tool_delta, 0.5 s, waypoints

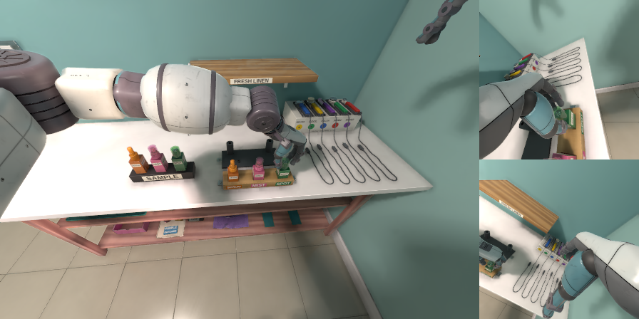R 422 54 371, 0 100 0, -10 0 100, 119, tips 21 -14 152, 30 130 154, 6 130 155. L 165 413 399, 0 100 0, -87 0 -50, 35, tips 21 -30 153, 34 -85 154, 9 -85 155. Base. Head -5 45. Camera 517, 0 71 70, 100 0 0

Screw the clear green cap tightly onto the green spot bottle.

R500501500i500500500m500500500 L499499500500500409499t500500500i500500500 B500500500
